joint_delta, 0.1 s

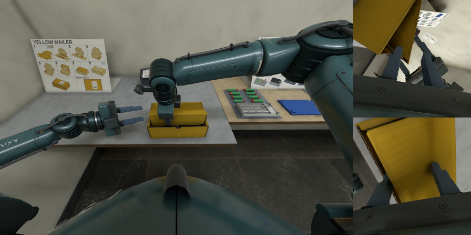R joints 105 10 -102 101 82 -79 4, 448 31 108, 35 -1 -94, 94 -2 35, 63. L joints 31 73 -48 124 -41 18 -143, 429 141 127, 45 -87 -19, 37 -1 93, 33. Torso joints 307. Base. Head 0 46. Camera 109 0 436, 70 0 -72, 0 -100 0

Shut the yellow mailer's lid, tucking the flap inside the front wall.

R501493479527450507547499 L464538536508587515426500 B500500500
